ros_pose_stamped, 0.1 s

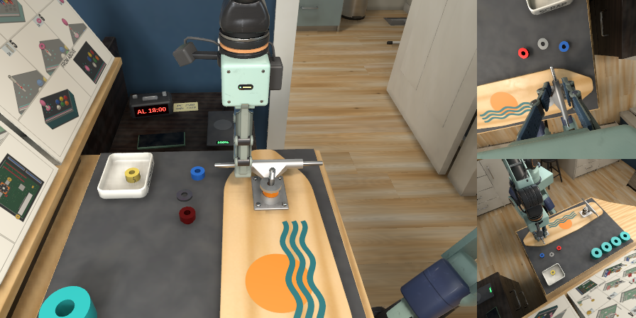R 447 -286 85, 0 0 -100, -28 -96 0, 30. Base. Camera 603 149 466, -25 -73 -64, -95 32 0
pose: {position: {x: 0.4470, y: -0.2859, z: 0.0852}, orientation: {x: -0.990, y: 0.142, z: -0.001, w: 0.002}}
gripper: {position: 0.0298}
base: {forward: 0.0000, left: 0.0000, turn_left: 0.000}

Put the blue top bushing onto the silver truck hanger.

pose: {position: {x: 0.4470, y: -0.2859, z: 0.1012}, orientation: {x: -0.990, y: 0.142, z: -0.001, w: 0.002}}
